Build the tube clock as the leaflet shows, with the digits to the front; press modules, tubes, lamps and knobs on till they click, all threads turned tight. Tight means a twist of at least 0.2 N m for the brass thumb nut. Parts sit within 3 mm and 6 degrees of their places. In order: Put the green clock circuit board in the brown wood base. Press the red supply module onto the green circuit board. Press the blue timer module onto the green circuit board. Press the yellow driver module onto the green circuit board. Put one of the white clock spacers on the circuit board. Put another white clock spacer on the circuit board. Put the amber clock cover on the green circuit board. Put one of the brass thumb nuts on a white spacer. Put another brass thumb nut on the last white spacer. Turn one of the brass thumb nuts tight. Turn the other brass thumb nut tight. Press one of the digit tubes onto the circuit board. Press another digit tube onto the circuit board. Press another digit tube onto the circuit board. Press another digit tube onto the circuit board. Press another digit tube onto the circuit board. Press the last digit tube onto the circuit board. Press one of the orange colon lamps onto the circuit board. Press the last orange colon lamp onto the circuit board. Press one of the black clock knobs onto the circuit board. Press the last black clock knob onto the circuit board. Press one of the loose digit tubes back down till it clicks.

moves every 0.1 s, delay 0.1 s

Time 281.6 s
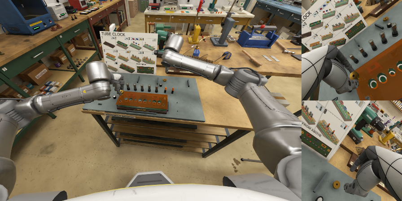C549 R526604413500600500512500599021t514525634i516577635m507547580r489543571e593568331 L455611365499600500489500401010t516468634i517432635m507451568r489453560e374576298 E496550

L500504498t500486496
L500503499t500486496
L500502499t500486496
L500502499t500486496
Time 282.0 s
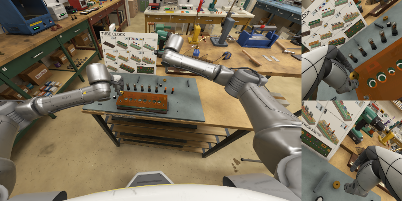C549 R526604413500600500512500599021t514525634i516577635m507547580r489543571e593568331 L455613365500600500489500401010t516468634i517432635m507451568r489453560e374577297 E496550

Lt500486496
Lt500486496
Lt500486496
Lt500486496
R500500499 Lt500486496
R500506499 Lt500486496
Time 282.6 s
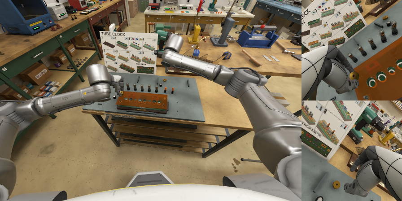C549 R526604413500600500512500599021t514525634i516577635m507547580r489543571e593568331 L455613365500600500489500401010t516468634i517432635m507451568r489453560e374578297 E496550

R500514499 Lt500486496
R500523499 Lt500486496
R500529499 Lt500486496
R500527499 Lt500486496
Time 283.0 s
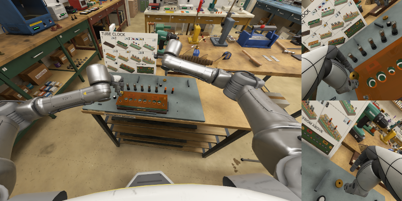C549 R526611413500600500512500599021t514525634i516577635m507547580r489543571e592571330 L455613365500600500489500401010t516468634i517432635m507451568r489453560e374578297 E496550

R500520498 Lt500486496
R500510498 Lt500486496
Lt500486496
Lt500486496
